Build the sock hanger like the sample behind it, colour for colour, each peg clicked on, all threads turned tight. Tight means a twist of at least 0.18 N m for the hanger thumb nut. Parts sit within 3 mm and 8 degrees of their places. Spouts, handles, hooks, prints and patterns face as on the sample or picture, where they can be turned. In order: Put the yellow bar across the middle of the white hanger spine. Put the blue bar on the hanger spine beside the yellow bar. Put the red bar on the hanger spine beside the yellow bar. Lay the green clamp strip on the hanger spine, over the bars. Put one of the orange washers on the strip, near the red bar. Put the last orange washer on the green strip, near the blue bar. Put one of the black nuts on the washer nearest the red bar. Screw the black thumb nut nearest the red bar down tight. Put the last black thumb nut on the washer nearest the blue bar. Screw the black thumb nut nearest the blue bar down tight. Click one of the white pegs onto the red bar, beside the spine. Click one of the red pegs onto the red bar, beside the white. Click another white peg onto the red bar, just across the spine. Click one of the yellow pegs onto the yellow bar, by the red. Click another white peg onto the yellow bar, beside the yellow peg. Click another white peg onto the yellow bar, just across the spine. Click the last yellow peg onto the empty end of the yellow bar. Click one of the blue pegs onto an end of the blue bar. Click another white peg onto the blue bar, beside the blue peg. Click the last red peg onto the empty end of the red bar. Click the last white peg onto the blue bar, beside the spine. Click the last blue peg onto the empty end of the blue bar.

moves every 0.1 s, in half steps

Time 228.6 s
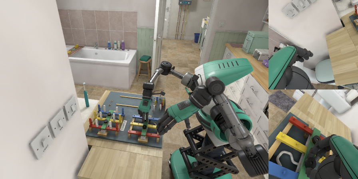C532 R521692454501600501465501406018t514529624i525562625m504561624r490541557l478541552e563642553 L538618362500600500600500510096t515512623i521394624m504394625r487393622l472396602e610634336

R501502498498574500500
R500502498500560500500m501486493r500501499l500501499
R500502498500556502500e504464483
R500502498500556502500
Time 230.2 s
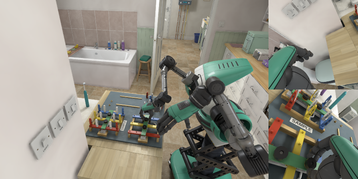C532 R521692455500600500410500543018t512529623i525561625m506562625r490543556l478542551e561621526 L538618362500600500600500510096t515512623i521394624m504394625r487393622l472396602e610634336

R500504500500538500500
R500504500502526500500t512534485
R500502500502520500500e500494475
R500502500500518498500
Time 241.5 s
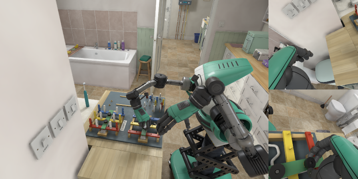C532 R517691436501600502563500422017t510530623i524563625m505561625r490543556l478542551e548652517 L538618362500600500600500510096t515512623i521394624m504394625r487393622l472396602e610634336

R502498500500524502500
R502498500500520502500
Rt515532486
hold
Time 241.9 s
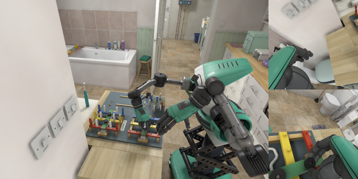C532 R518691436501600501553501416017t509530623i524563625m506561625r490543556l478542551e549652521 L538618362500600500600500510096t515512623i521394624m504394625r487393622l472396602e610634336

Rt517532486
Rt515528489i497486495m500487494
R502500500500496500500t506512497i499494498m500494498
R502500501500488500500t499500500i500501500m500501500
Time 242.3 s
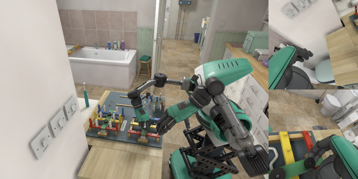C532 R518691436501600501555501416017t510530623i524563625m506561625r490543556l478542551e549652521 L538618362500600500600500510096t515512623i521394624m504394625r487393622l472396602e610634336

R502500501500486500500t500499500
R502498501500486500500t500499500i500502500m500502500
R500484500500486500500t501499500i500502500m500502500
R500466500500486500500t501496500i500504500m500505500
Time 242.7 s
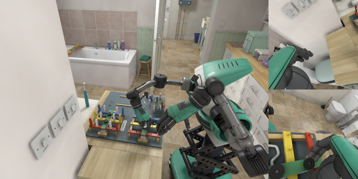C532 R518690436501600501564500423022t509527623i524566625m506564625r490543556l478542551e548653517 L538618362500600500600500510096t515512623i521394624m504394625r487393622l472396602e610634336

R502468500t504493500i500508500m500509500r500499502l500499501
Rt504494500i500506500m500507500r500498506l501498505
Rt504497501r500498504l500498504
Rt503499501r500499506l501499506
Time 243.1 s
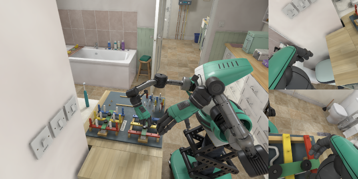C532 R518686436501600501566500425036t513521624i524572625m506572625r490541560l478540555e549651516 L538618362500600500600500510096t515512623i521394624m504394625r487393622l472396602e610634336

Rr500499505l500499504
R502490501500498500500l501499504e501504496 L504490501
R502474501i499500500l500500502e503512489 L506474500e490488502
R502458501500500502500r500500501e510508481 L506458500500500502500e487478505
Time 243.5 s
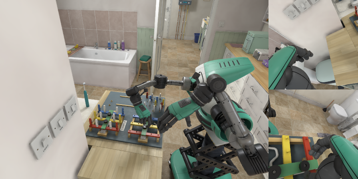C532 R518684436501600501567500426036t515521624i524572625m506572625r490540565l479539559e549652515 L539615362500600500600500510096t515512623i521394624m504394625r487393622l472396602e609632337

R502450501e514498476 L506450500e489466507
R502448500e518484473 L504446501e494458508
R502456500e518478475 L502456500e500460506
R500462500e517474479 L500462500e503462503
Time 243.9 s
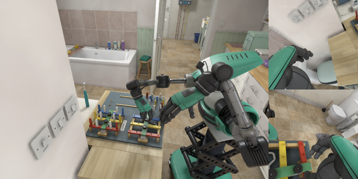C532 R518672436500600501567501426036t515521624i523573625m506572625r490540566l478539560e552649509 L540604362499600500600501510096t515512623i521394624m504394625r487393622l472396602e608624339

R500464500e518472481 L498464500e503464503
R498462501e518468481 L498462501e503462505
R500466500e516468481 L498464501e505464503
R500470500e516470481 L500468500e503466503
